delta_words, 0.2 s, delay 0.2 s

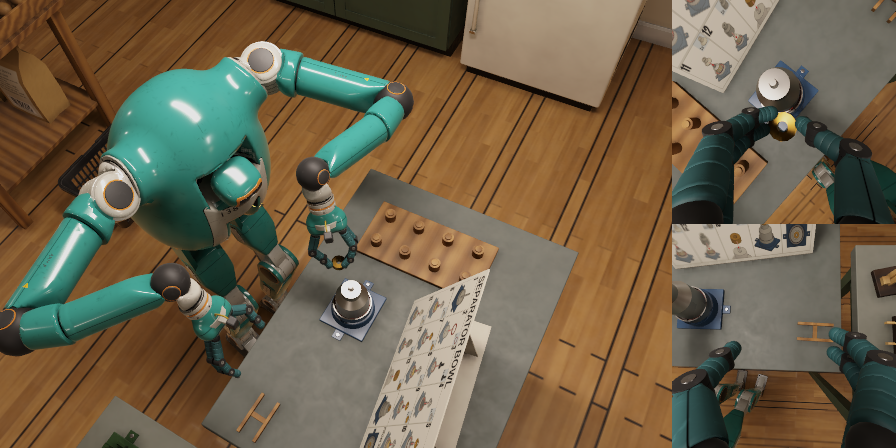R -276 1198 477, 44 87 -21, -43 0 -90, 97, tips 0 -57 146, 12 57 146, -12 57 146. L -86 1238 695, 16 91 -39, -99 11 -13, 23, tips 0 21 145, 12 -15 145, -12 -23 147. Base. Camera 1397, -6 84 54, 100 7 0

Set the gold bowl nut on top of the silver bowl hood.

R right 0 close 1t500500500i500501501m500500501 L right 26 near 52 tipaway 0 close 15t500494498i500501500m500510497
